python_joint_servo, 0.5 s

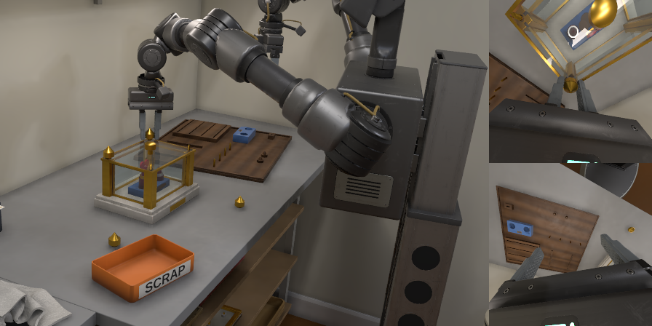R joints 156 41 -119 128 -75 48 143, 366 -286 1083, 0 1 -100, -46 89 0, 110. L joints 117 -15 -125 52 -72 46 96, 608 -11 943, 0 0 -100, 86 51 0, 25. Torso joints 604. Base. Camera 47 1338 1423, 20 -91 -35, -97 -25 8
right.servo_j([2.722, 0.715, -2.084, 2.233, -1.308, 0.836, 2.497])
right.gripper.move(0.110)
left.servo_j([2.035, -0.259, -2.189, 0.906, -1.255, 0.800, 1.684])
left.gripper.move(0.025)
torso.move(0.604)
base.move(0.000, 0.000, 0.000)

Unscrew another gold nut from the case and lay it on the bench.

right.servo_j([2.722, 0.715, -2.083, 2.234, -1.307, 0.836, 2.500])
left.servo_j([2.029, -0.259, -2.177, 0.893, -1.276, 0.792, 2.360])
left.gripper.move(0.017)
